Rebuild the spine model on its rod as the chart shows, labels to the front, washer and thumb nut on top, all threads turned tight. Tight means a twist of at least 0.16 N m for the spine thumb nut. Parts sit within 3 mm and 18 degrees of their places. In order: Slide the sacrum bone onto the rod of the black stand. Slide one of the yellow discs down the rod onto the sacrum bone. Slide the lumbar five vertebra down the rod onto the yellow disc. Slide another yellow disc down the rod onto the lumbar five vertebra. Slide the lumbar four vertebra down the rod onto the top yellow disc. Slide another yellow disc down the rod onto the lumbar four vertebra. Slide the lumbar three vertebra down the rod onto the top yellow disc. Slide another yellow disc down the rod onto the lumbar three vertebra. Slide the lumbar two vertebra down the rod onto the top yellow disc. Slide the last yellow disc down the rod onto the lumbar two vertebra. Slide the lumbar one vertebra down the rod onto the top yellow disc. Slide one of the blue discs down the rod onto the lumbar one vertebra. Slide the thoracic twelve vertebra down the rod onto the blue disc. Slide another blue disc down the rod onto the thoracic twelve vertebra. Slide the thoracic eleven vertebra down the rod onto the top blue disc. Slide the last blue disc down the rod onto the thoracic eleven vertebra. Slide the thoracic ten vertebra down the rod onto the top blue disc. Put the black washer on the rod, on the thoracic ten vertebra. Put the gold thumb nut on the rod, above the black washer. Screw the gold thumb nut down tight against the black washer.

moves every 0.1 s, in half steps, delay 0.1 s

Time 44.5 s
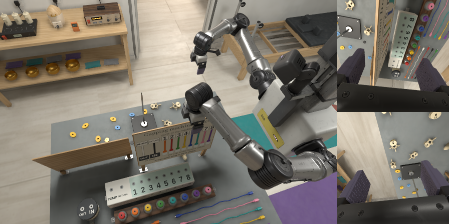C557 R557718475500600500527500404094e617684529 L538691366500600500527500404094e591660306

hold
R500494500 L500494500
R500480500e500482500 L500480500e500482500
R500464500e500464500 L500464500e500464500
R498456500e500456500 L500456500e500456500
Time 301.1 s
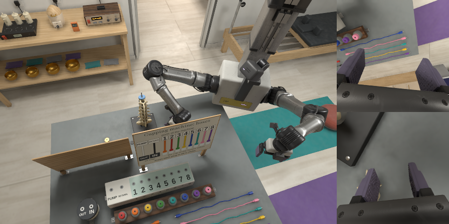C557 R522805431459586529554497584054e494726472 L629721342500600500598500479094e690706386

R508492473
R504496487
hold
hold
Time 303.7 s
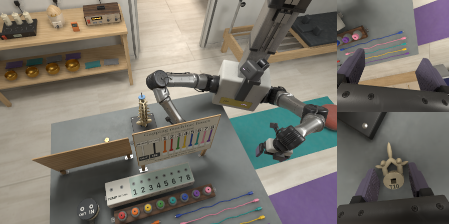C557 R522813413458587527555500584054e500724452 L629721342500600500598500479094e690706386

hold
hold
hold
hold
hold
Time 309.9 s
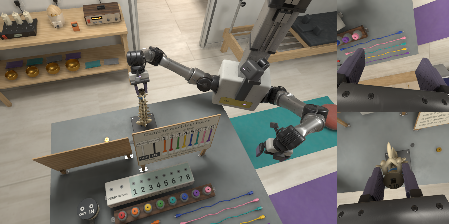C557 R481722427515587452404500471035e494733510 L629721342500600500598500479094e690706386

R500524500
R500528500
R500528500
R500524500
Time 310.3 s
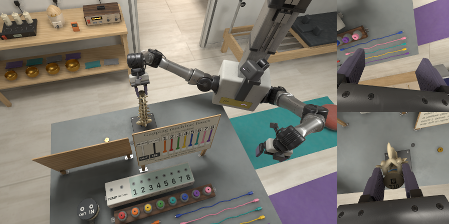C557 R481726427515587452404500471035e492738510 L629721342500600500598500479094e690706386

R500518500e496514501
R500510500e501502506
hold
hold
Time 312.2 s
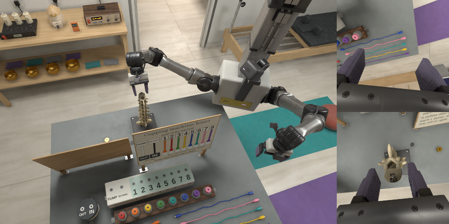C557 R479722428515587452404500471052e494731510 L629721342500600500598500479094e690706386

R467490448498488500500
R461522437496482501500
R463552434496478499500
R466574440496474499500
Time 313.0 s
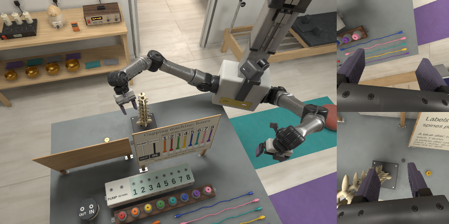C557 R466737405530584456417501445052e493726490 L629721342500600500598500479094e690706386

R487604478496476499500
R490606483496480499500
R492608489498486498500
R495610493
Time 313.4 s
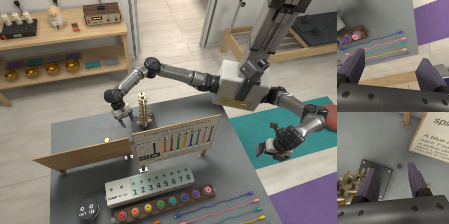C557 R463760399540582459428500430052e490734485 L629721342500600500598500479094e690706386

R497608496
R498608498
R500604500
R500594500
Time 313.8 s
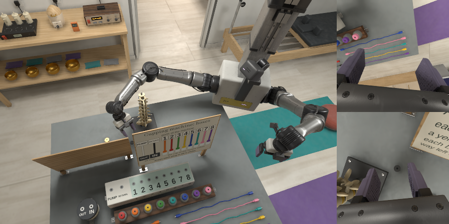C557 R462784398541582460430500428052e487743485 L629721342500600500598500479094e690706386

R500576500
R500552500
R498528500
R498510500
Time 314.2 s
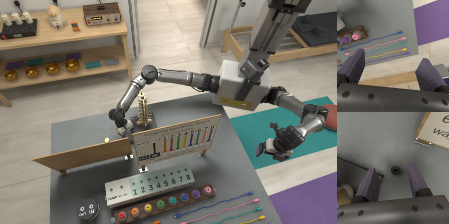C557 R462801398541582460430500428052e487748484 L629721342500600500598500479094e690706386

hold
hold
R500500500500500500484
hold
hold
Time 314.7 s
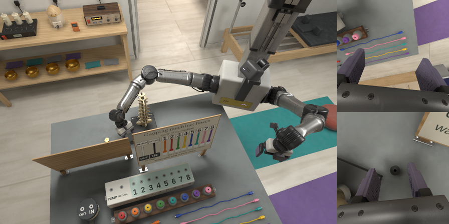C557 R462802398541582460430500428052e487748484 L629721342500600500598500479094e690706386

hold
hold
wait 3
R502502500
R504512497
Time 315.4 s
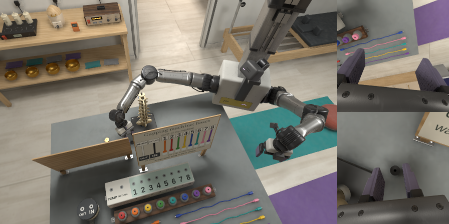C557 R462802398541582460430500429036e487748484 L629721342500600500598500479094e690706386

R507524493
R509536491
R509540491
R507536493
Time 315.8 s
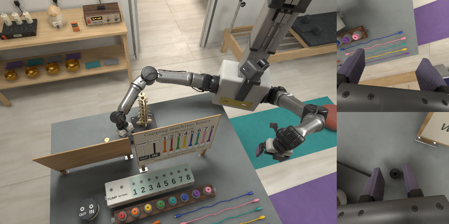C557 R463807397541582460430500428036e487749482 L629721342500600500598500479094e690706386

R505528495
R502514498
hold
hold
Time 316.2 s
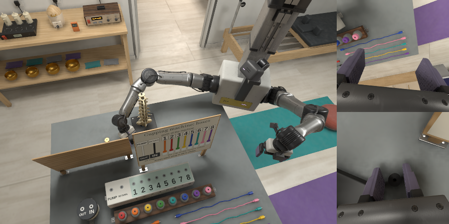C557 R464813396541582460430500428036e486750480 L629721342500600500598500479094e690706386

R500500500
R500500500500500500477
hold
R500500500
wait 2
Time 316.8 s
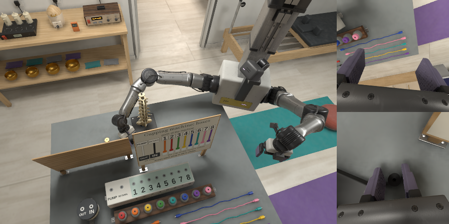C557 R464813396541582460430500428028e486750480 L629721342500600500598500479094e690706386

hold
hold
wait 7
R500486500
R500466500
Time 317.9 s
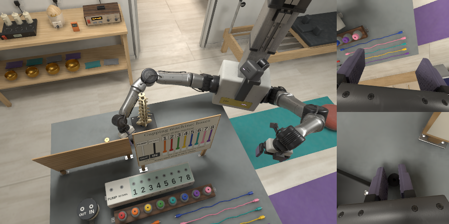C557 R464813396541582460430500428022e486750480 L629721342500600500598500479094e690706386

R494442503500502500500e500494518
R490422503500504500500
R483408506500512500500
R477398507500520500500
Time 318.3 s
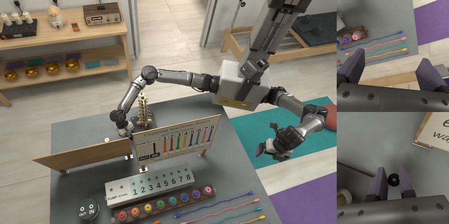C557 R463799397540582459428500431022e487748484 L629721342500600500598500479094e690706386

R471396510500528500500
R469396512500532500500
R472398518502532500500
R477398523500532500500e503484524
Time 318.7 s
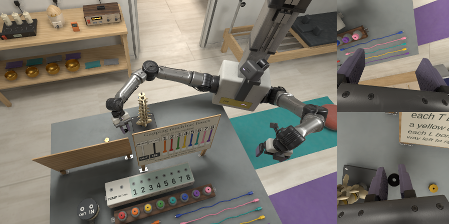C557 R456776399530582451415500448022e488744489 L629721342500600500598500479094e690706386

R486398530500532500500e504494532
R497402539500532500500
R508406547500532500500
R517408552500532500500
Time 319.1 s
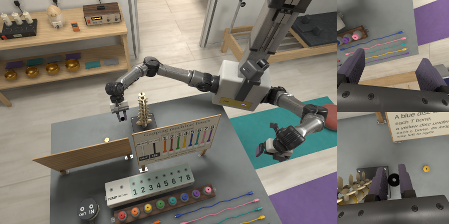C557 R454754407517582445405500470022e489742496 L629721342500600500598500479094e690706386

R524414555502532500500
R530418558502532498500
R537420562500532498500
R541422561500532500500e505502525
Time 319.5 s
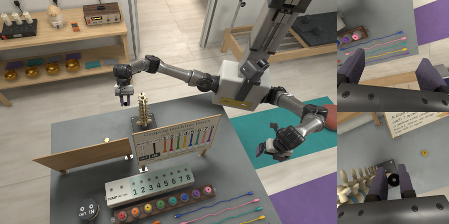C557 R460734419503582443400500495022e489744504 L629721342500600500598500479094e690706386

R548428556502530500500
R555436549502528500500
R561452534502524500500
R561470516500518500500
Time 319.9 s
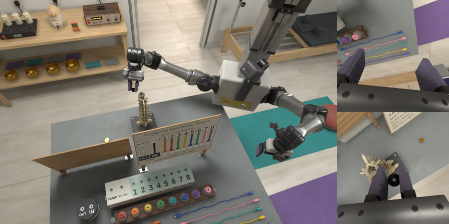C557 R470719431489582444402500518022e491742510 L629721342500600500598500479094e690706386

R551488501500510500500
R535500493
R517502494500500498500
hold
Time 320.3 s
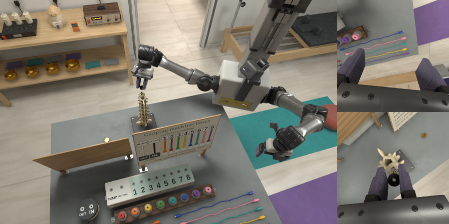C557 R480717431485582445403500525022e493738513 L629721342500600500598500479094e690706386

R500500500
hold
hold
R496502488
R493506479500502502500
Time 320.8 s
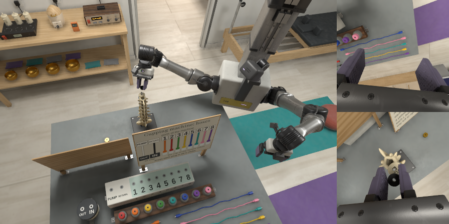C557 R480717431486582444403500525022e493738513 L629721342500600500598500479094e690706386

R495510480
R498514486
R499516492
R500514498
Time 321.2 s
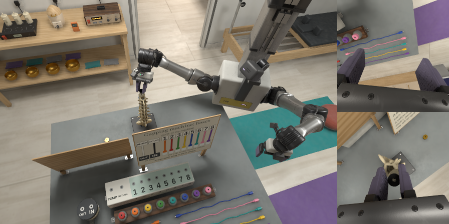C557 R479720427485582445403499526022e493738512 L629721342500600500598500479094e690706386

R500512500
R500512500
hold
hold
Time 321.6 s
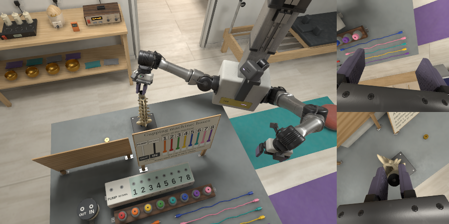C557 R479722427485582445403499526022e492741511 L629721342500600500598500479094e690706386

hold
R500506500
R500512500
R500512500
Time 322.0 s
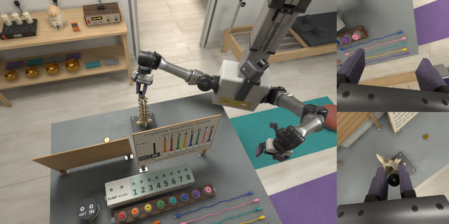C557 R479723427485582445403499526022e491742511 L629721342500600500598500479094e690706386

R500512500
Re498506500
hold
hold
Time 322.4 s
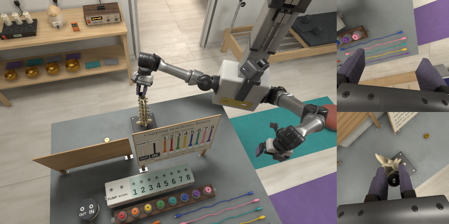C557 R479725427485582445403499526022e490746510 L629721342500600500598500479094e690706386

hold
R500500500500500500523
hold
hold
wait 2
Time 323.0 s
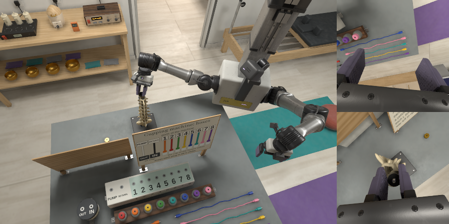C557 R479725427485582445403499526025e490746510 L629721342500600500598500479094e690706386

hold
hold
hold
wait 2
R500498500
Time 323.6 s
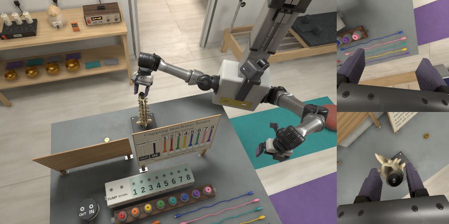C557 R479725427485582445403499526045e490746510 L629721342500600500598500479094e690706386

R498488502
R497476505
R486474500
R471482494
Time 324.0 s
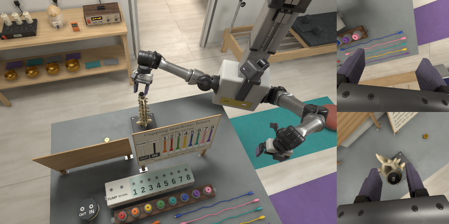C557 R478722428485582445403499526045e491742511 L629721342500600500598500479094e690706386

R451502482498502500500
R436522474494506501500
R425538468488512504500
R420548462485518506500
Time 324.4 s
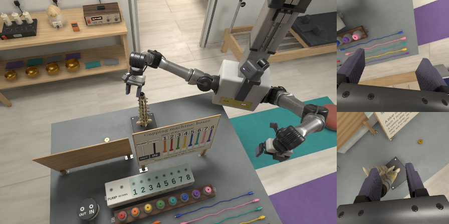C557 R467724423483580443404500529045e492739510 L629721342500600500598500479094e690706386

R418554461483520506500
R420556460481520509500e485558478
R422556460481520509500e495532497
R422558462481522511500
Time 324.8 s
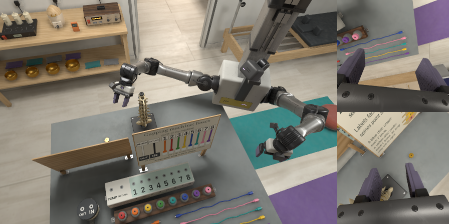C557 R449735415470571436409500542045e488750505 L629721341500600500598500479094e690706386

R425562466481522511500
R429568467481520511500
R438576472484520512500
R448584475485520512500
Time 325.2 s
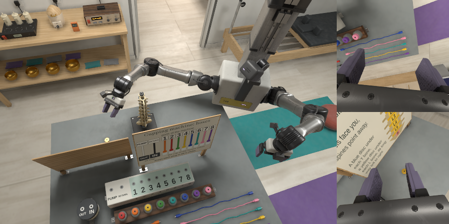C557 R433750408455560433417500555045e488752506 L629721342500600500598500479094e690706386

R461590481487516508500
R470596486491510505500
R481598491
R489602493
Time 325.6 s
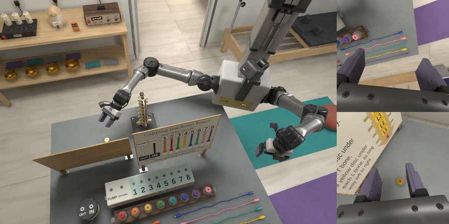C557 R425770404446552434423500564045e488752506 L629721342500600500598500479094e690706386

R495604497
R500602500
R502590500
R500578500
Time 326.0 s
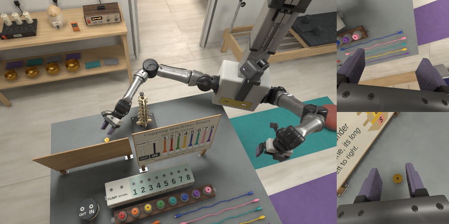C557 R424792403446552434423500564045e488755505 L629721342500600500598500479094e690706386

R500556500
R500536500
R500518500
hold
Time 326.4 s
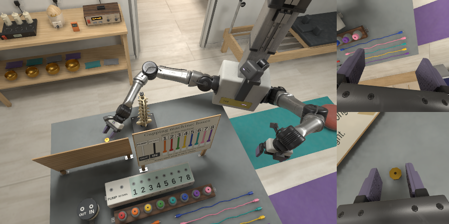C557 R424803403446552434423500564045e487758503 L629721342500600500598500479094e690706386

hold
R495508495
R490518487
R488528484
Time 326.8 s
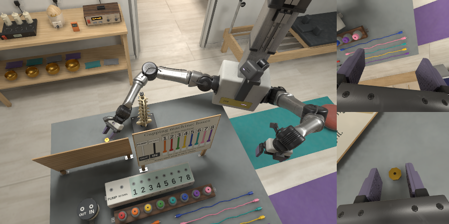C557 R423804402446552434423500564045e487759502 L629721342500600500598500479094e690706386

R486532484
R488530487
R493524491
hold
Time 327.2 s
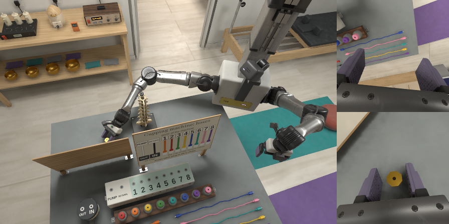C557 R420811399446552434423500564045e486765498 L629721342500600500598500479094e690706386

R498504500
hold
hold
R500500500500500502470
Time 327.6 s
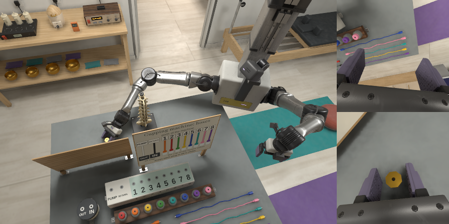C557 R420812399446552434423500564045e486767497 L629721342500600500598500479094e690706386

hold
hold
hold
hold
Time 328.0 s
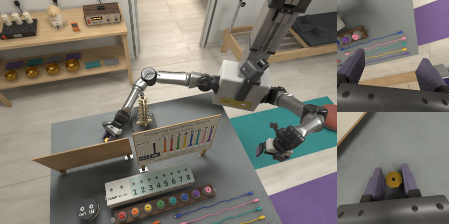C557 R420812399445551434423499564028e486767497 L629721342500600500598500479094e690706386

hold
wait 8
R500484500
R502466500
R505440503
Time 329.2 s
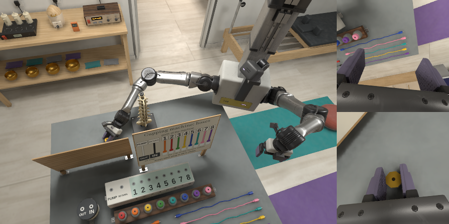C557 R420811399445551434423499564027e486766497 L629721342500600500598500479094e690706386

R511422507
R517406510
R522398513
R526396517
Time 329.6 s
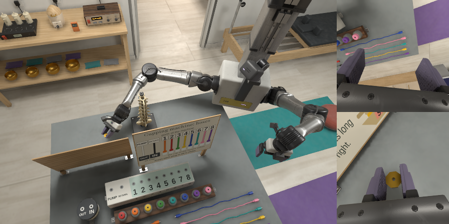C557 R422795400445551434423499564027e487759502 L629721342500600500598500479094e690706386

R531398518500498498500
R533398518
R533398520e509474525
R535398521
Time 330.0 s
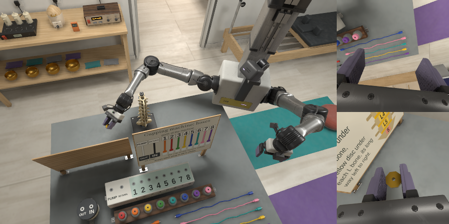C557 R429772404446552434423500563027e489750509 L629721342500600500598500479094e690706386

R537400521
R537402523
R540402525
R544404526
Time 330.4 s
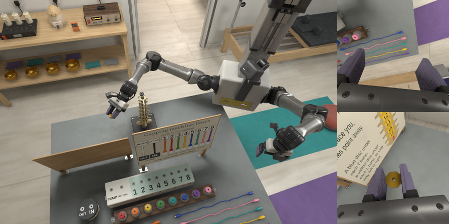C557 R437750409446552434423500563027e492745514 L629721342500600500598500479094e690706386

R546406528
R550410529
R555416533
R564424540
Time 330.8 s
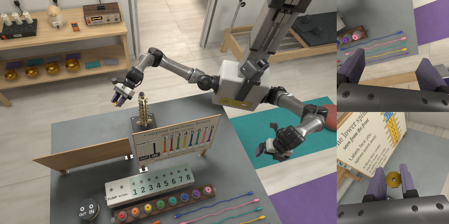C557 R448729416446552434423500563027e494740517 L629721342500600500598500479094e690706386

R573436545
R581456549e526482545
R586474551
R581494549
